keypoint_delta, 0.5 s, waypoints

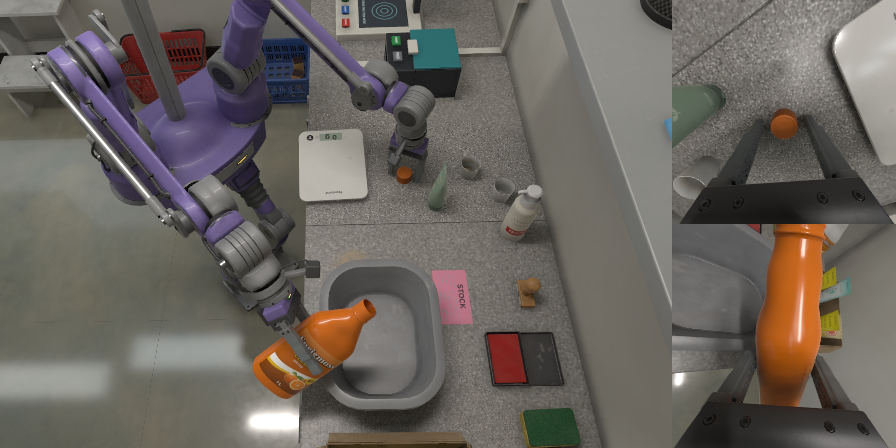R -60 882 229, 47 70 -53, -7 -57 -82, 60. L 141 1029 719, 0 100 0, -91 0 41, 60. Camera 1047, -3 87 49, 100 3 0

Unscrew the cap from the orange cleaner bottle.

R506514503431511463461502487 L499466503505501498505497498
